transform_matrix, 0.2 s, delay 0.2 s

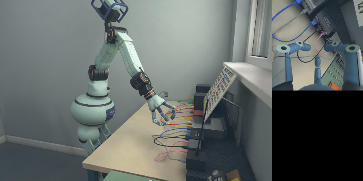R 554 -330 135, 60 -3 -80, 31 -91 27, 39, tips 0 -28 133, 23 14 132, -24 14 133. Base. Camera 693 -1206 487, -32 92 -21, 95 32 -3
matrix: 0.739 0.311 0.598 0.554 0.408 -0.912 -0.030 -0.330 0.536 0.266 -0.801 0.135; gripper: 0.039; thumb: 0.000 -0.028 0.133; index: 0.023 0.014 0.132; middle: -0.024 0.014 0.133
base: 0.000 0.000 0.000

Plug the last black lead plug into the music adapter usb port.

matrix: 0.743 0.313 0.591 0.519 0.407 -0.913 -0.028 -0.402 0.531 0.261 -0.806 0.175; gripper: 0.040; thumb: 0.000 -0.029 0.133; index: 0.024 0.014 0.132; middle: -0.025 0.015 0.132
